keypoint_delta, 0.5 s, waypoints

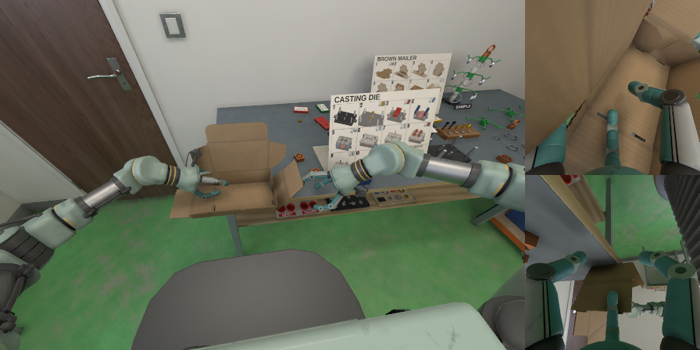R 168 500 375, -65 75 12, -54 -34 -77, 84, tips 0 -50 147, 43 25 146, -43 25 147. L -154 520 427, 75 59 30, 66 -60 -45, 53, tips 0 34 147, 30 -18 147, -30 -17 147. Base. Head -8 48. Camera 561, 0 74 67, 100 0 0

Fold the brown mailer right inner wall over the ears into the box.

R444526455465451543455407566t500500500i500500500m500500500 L499519498518483488484513515t500500500i497504499m470464496 B500500500
